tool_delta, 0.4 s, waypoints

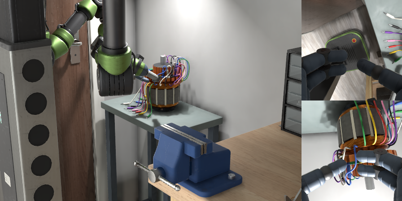R 2 526 1816, 52 59 62, -73 -6 68, 13, tips 0 -16 130, 12 15 131, -12 15 131. L -179 463 1876, -19 98 -4, 97 19 13, 13, tips 0 16 130, 12 -14 131, -12 -14 131. Base. Camera 672, 0 32 95, 100 1 0

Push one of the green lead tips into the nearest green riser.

R553499526486558487501t500500500i500500500m500500500 L500500500500500500501t500500500i500500500m500500500 B500500500
